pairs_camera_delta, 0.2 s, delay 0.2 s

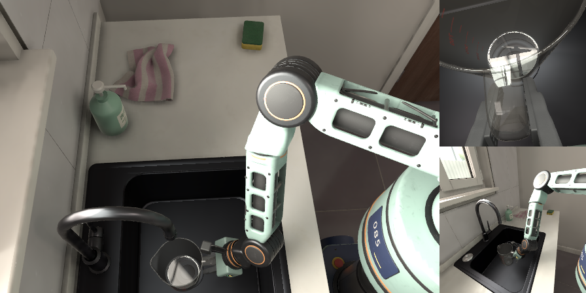R -43 316 1082, -61 41 68, -7 -88 47, 22. Camera 1809, 1 -47 -88

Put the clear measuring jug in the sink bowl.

position x=+0 y=+0 z=+1 rotation rx=+0.0 ry=-0.2 rz=+0.1 grip=+20
